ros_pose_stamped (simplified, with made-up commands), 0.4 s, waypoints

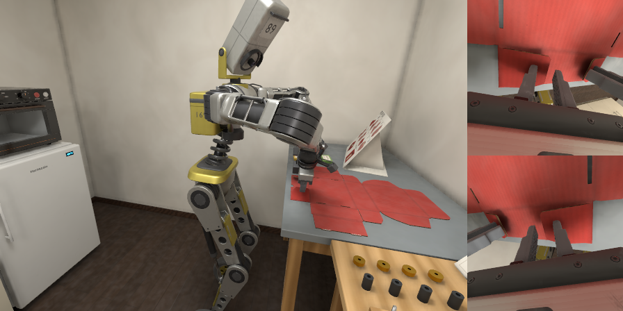R 334 -64 36, 0 42 -91, 1 -91 -42, 26. L 333 52 37, 1 -42 -91, 1 -91 42, 26. Base. Camera 279 -882 418, -25 91 -32, 96 27 2
right_pose: {position: {x: 0.3343, y: -0.0643, z: 0.0362}, orientation: {x: -0.977, y: -0.005, z: 0.000, w: 0.213}}
right_gripper: {position: 0.0261}
left_pose: {position: {x: 0.3325, y: 0.0515, z: 0.0368}, orientation: {x: 0.977, y: 0.006, z: 0.002, w: 0.213}}
left_gripper: {position: 0.0261}
base: {forward: 0.0000, left: 0.0000, turn_left: 0.000}

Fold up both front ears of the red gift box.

right_pose: {position: {x: 0.3345, y: -0.0611, z: 0.0215}, orientation: {x: -0.976, y: -0.006, z: -0.002, w: 0.217}}
right_gripper: {position: 0.0231}
left_pose: {position: {x: 0.3320, y: 0.0489, z: 0.0219}, orientation: {x: 0.976, y: 0.007, z: 0.003, w: 0.216}}
left_gripper: {position: 0.0231}
